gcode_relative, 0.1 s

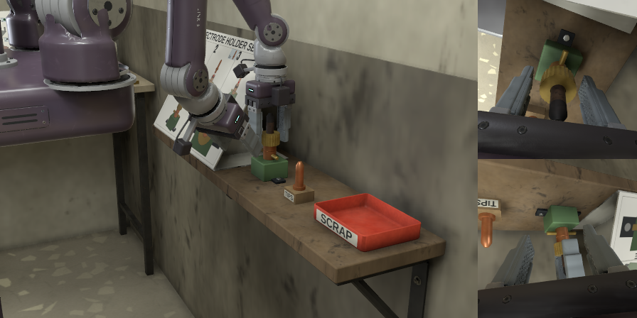R 373 -56 98, 63 32 -71, -46 89 0, 65. L 469 -4 87, 0 0 -100, 99 11 0, 60. Base. Camera -130 -1035 438, 43 84 -32, 89 -45 0

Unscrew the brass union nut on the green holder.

T2 G91 G1 X-0.2 Y-0.4 Z-1.0 A0.0 B0.1 C-0.5 S20.0
